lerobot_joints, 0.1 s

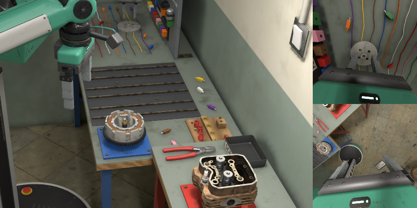R joints 156 82 -132 123 -70 105 -139, 394 -422 503, 0 0 -100, 0 -100 0, 110. L joints 66 89 -132 49 -33 46 -139, 194 904 73, 1 -1 -100, -96 -28 0, 40. Torso joints 771. Base. Camera 728 -1355 1138, -14 82 -56, 98 20 5
{"right_j1.pos": 155.8, "right_j2.pos": 81.5, "right_j3.pos": -131.9, "right_j4.pos": 123.5, "right_j5.pos": -69.9, "right_j6.pos": 104.9, "right_j7.pos": -138.8, "right_grip.pos": 100, "left_j1.pos": 65.9, "left_j2.pos": 89.4, "left_j3.pos": -132.4, "left_j4.pos": 49.0, "left_j5.pos": -32.8, "left_j6.pos": 46.4, "left_j7.pos": -138.8, "left_grip.pos": 36, "t1.pos": 770.6, "forward.pos": 0.0, "left.pos": 0.0, "turn_left.pos": 0.0}

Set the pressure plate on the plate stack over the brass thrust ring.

{"right_j1.pos": 156.0, "right_j2.pos": 81.5, "right_j3.pos": -131.8, "right_j4.pos": 123.4, "right_j5.pos": -69.7, "right_j6.pos": 105.1, "right_j7.pos": -138.7, "right_grip.pos": 100, "left_j1.pos": 48.6, "left_j2.pos": 83.6, "left_j3.pos": -123.8, "left_j4.pos": 37.9, "left_j5.pos": -19.2, "left_j6.pos": 49.6, "left_j7.pos": -147.1, "left_grip.pos": 36, "t1.pos": 769.1, "forward.pos": 0.0, "left.pos": 0.2, "turn_left.pos": 0.0}
